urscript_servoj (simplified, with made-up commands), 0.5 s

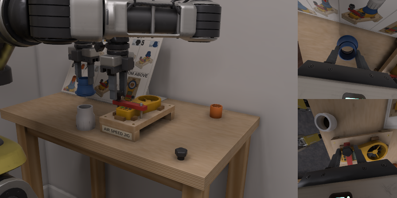R joints 88 40 -93 121 -94 87 -13, 354 -116 110, 0 1 -100, 100 8 0, 40. L joints 90 33 -97 98 -91 83 -114, 447 115 100, 0 0 -100, 0 -100 0, 49. Torso joints 414. Base. Camera -337 -677 369, 80 52 -30, 55 -84 1
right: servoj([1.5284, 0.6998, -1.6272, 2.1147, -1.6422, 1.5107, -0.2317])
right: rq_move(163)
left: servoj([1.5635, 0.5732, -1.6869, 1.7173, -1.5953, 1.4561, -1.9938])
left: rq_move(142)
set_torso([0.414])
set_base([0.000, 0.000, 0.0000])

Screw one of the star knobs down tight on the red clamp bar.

right: servoj([1.5644, 0.6962, -1.6554, 2.1117, -1.6174, 1.4950, -1.3974])
left: servoj([1.5691, 0.5737, -1.6836, 1.7188, -1.5898, 1.4618, -1.9935])
left: rq_move(165)
set_torso([0.411])
